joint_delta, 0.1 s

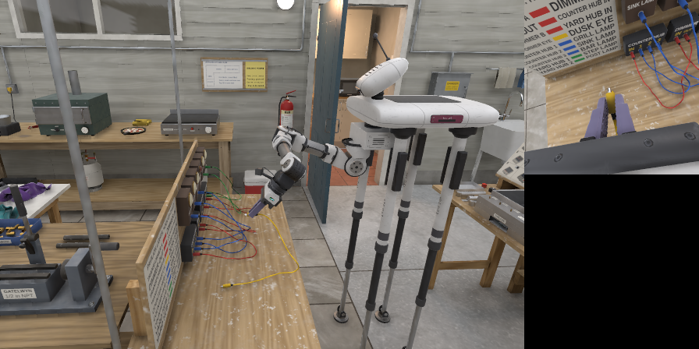R joints 6 111 -91 99 -109 91 100, 740 349 320, 64 -5 -77, -11 -99 -2, 13. Torso joints 675. Base. Camera 806 1383 889, -9 -92 -37, -100 9 1

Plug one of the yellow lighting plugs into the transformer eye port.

R505516571490523557465488
